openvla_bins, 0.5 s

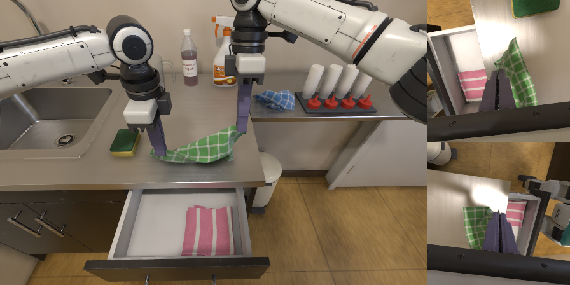R 68 -41 478, 0 84 55, 0 55 -84, 3. L -133 18 499, 0 70 72, 0 -72 70, 3. Base. Head 0 46. Camera 1370, 0 -70 -72

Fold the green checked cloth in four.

124 111 89 113 127 127 6 128 110 103 128 128 128 7 128 128 128 128 128
